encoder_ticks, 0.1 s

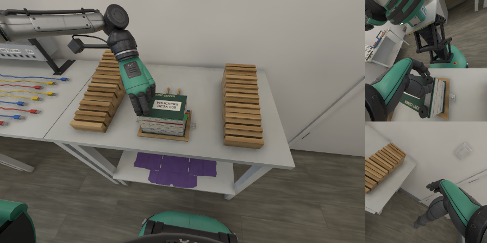R joints 116 105 -83 126 -93 76 -159, 404 -404 257, 1 1 -100, 100 0 1, 96, tips 15 -12 123, 21 106 124, 4 106 125, -13 107 122, -28 104 102. L joints 113 49 -112 93 134 -90 -108, 429 189 125, 0 2 -100, 83 56 1, 25, tips 16 -27 124, 24 -67 125, 6 -67 125, -10 -43 56, -22 -42 51. Torso joints 222. Base. Head 8 45. Camera 144 11 463, 59 10 -80, 14 -99 -2
3365,3247,1099,3482,993,2912,244,96,15,-12,123,21,106,124,4,106,125,-13,107,122,-28,104,102,3333,2603,773,3101,3574,1024,820,25,16,-27,124,24,-67,125,6,-67,125,-10,-43,56,-22,-42,51,222,0,0,2048,2138,2560

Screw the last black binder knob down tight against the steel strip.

3364,3247,1097,3482,991,2910,244,96,15,-12,123,21,106,124,4,106,125,-13,107,122,-28,104,102,3344,2715,771,3191,3569,1187,1054,26,16,-26,124,23,-66,125,6,-68,125,-10,-43,58,-22,-41,52,223,0,0,2048,2139,2559
